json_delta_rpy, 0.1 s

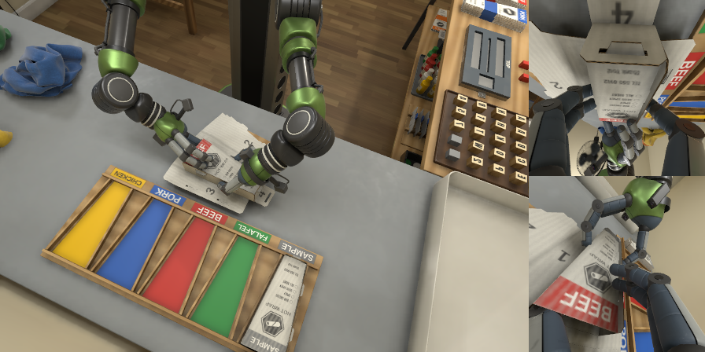R 515 295 85, 4 96 -27, 63 19 75, 39, tips 0 -56 146, 12 -1 140, -12 0 141. L 489 354 65, 3 -56 -83, 100 6 0, 60, tips 0 43 145, 12 -35 146, -12 -35 146. Base. Camera 722 564 676, -40 -21 -89, -59 80 7

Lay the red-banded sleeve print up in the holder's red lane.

{"right": {"position": {"x": 0.1, "y": -1.0, "z": 1.3}, "grip": 0.37}, "left": {"position": {"x": -0.1, "y": -0.1, "z": 1.0}, "grip": 0.36}}
